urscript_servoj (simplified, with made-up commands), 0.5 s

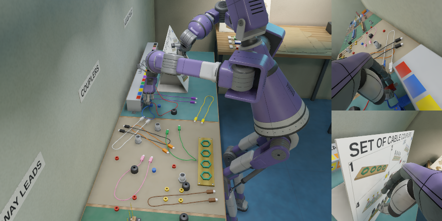R joints 132 40 -111 118 67 -100 132, 489 -185 177, 0 0 -100, 58 -82 0, 20, tips 15 29 125, 23 65 126, 6 64 125, -10 40 66. L joints 114 1 -120 52 93 -100 158, 558 98 56, 0 1 -100, 32 -95 -1, 8, tips 16 -35 124, 24 -58 125, 7 -58 125, -11 -43 56. Torso joints 424. Base. Camera -96 1207 966, 35 -71 -60, -90 -44 -1
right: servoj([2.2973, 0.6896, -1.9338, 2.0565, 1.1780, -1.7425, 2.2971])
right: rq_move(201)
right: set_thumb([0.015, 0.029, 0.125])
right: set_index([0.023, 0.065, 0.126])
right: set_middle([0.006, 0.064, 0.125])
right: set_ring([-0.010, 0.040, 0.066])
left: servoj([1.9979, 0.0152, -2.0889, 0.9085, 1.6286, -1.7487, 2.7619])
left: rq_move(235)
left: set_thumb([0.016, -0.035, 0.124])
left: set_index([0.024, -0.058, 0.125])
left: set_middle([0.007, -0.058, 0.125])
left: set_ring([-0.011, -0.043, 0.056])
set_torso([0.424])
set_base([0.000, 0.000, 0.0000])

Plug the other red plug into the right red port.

right: servoj([2.2978, 0.6882, -1.9331, 2.0555, 1.1789, -1.7432, 2.2952])
right: rq_move(202)
right: set_thumb([0.014, 0.029, 0.125])
right: set_index([0.023, 0.064, 0.126])
left: servoj([1.9875, 0.0058, -2.0835, 0.8586, 1.6293, -1.7482, 2.7464])
left: rq_move(255)
left: set_thumb([0.017, -0.053, 0.117])
left: set_index([0.022, -0.049, 0.122])
left: set_middle([0.006, -0.048, 0.120])
